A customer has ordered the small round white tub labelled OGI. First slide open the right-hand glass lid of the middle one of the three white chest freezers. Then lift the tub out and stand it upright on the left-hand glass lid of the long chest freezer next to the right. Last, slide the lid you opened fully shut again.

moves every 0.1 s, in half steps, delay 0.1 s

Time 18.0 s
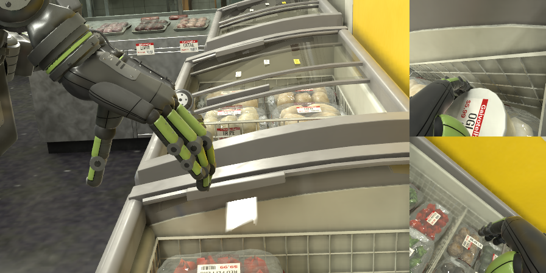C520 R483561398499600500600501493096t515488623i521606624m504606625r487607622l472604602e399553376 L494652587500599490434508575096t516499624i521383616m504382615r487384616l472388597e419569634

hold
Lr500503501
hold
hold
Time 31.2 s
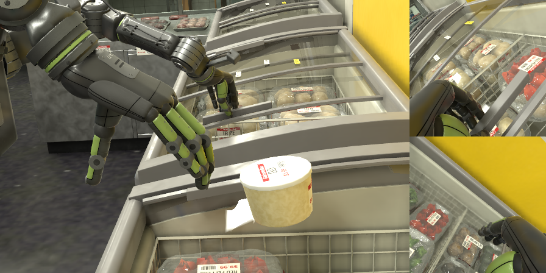C520 R483561398499600500600501493096t515488623i521606624m504606625r487607622l472604602e399552376 L511613619520598507463514408010t516464623i521436625m504441624r487443622l472440609e428551630

L494500387t501471487e551494461
L496500386e552494456
L496500386e555494450
R500500498 L495500391e555496443
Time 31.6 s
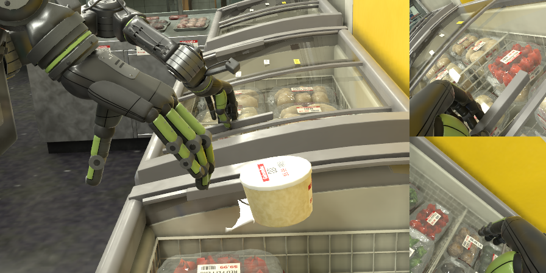C520 R483561398499600500600501493096t515488623i521606624m504606625r487607622l472604602e399552376 L509613596520598506463514408010t516464623i521437625m504442624r487443622l472440609e439549621

L497500400e550498444
L496500415e541502450
L498500435e530498459
L500500451
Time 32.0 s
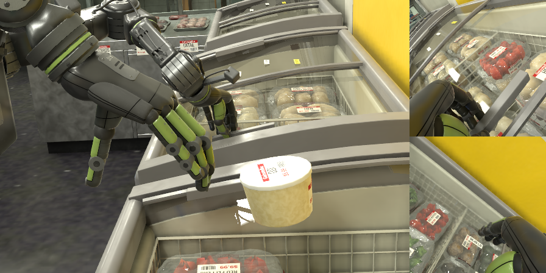C520 R483561398499600500600501493096t515488623i521606624m504606625r487607622l472604602e399552376 L508613574520598506463513408010t516464623i521437625m504442624r487443622l472440609e449548610

L500500463
L502500469t500472486m501509495
L502500479
hold
